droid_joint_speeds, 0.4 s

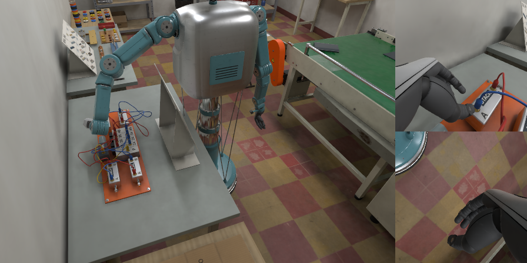R joints -13 14 0 32 0 -22 0, -22 -415 569, -68 -22 -70, 73 -11 -67, 25, tips 15 27 124, 21 67 125, 4 67 126. L joints -17 68 -117 51 115 94 90, 1 636 897, 64 -38 -66, -50 -86 1, 14, tips 15 -26 124, 15 -67 125, 7 -44 71. Torso joints 437. Base. Camera -1169 557 1795, 69 -28 -67, -37 -93 2

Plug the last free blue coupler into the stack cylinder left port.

[0.00, 0.00, 0.00, 0.00, 0.00, 0.00, 0.00, 0.74, 0.000, 0.000, 0.000, 0.000, 0.000, 0.000, 0.000, 0.000, 0.000, 0.01, 0.59, -0.02, 0.67, -0.42, 0.27, -0.24, 0.78, 0.002, 0.015, 0.000, 0.000, -0.015, 0.000, 0.000, 0.000, 0.004, 0.000, 0.000, 0.000, 0.000]
